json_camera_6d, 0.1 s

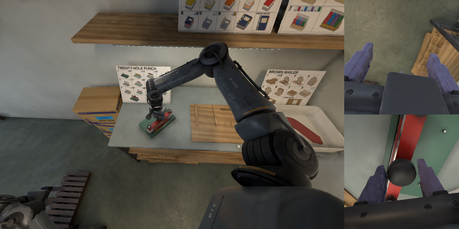R -90 21 797, 0 53 85, -94 -29 18, 53. L -537 404 523, 0 53 85, 0 -85 53, 94. Base. Camera 809, 0 -53 -85
{"right": {"position": [-0.090, 0.021, 0.797], "rotation": [-0.338, 0.797, -0.501, -0.941, -0.288, 0.176], "gripper": 0.053}, "left": {"position": [-0.537, 0.404, 0.523], "rotation": [-1.000, 0.002, -0.003, -0.003, -0.846, 0.534], "gripper": 0.094}, "base": [0.000, 0.000, 0.000]}

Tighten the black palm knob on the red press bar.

{"right": {"position": [-0.090, 0.021, 0.797], "rotation": [-0.526, 0.720, -0.452, -0.850, -0.448, 0.276], "gripper": 0.037}, "left": {"position": [-0.537, 0.404, 0.523], "rotation": [-1.000, 0.002, -0.003, -0.003, -0.846, 0.534], "gripper": 0.094}, "base": [0.000, 0.000, 0.000]}
